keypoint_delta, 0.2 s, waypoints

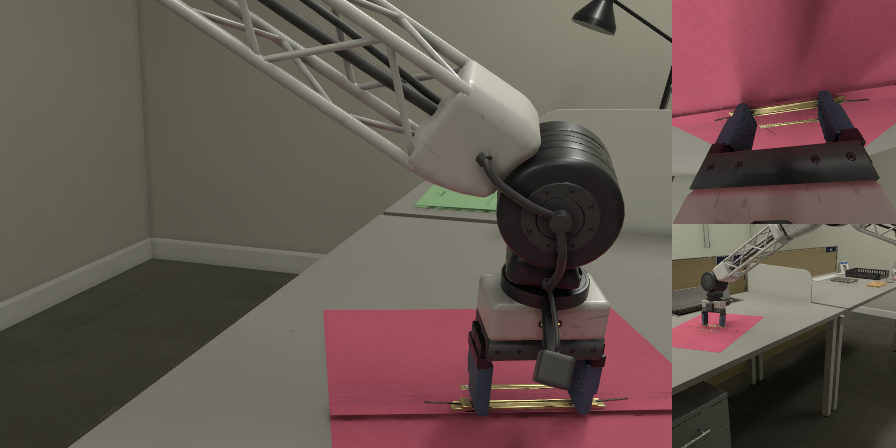R 169 308 646, -1 98 21, -100 0 -4, 77. Camera 1079, 0 24 97, 100 0 0

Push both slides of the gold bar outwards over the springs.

R500481500
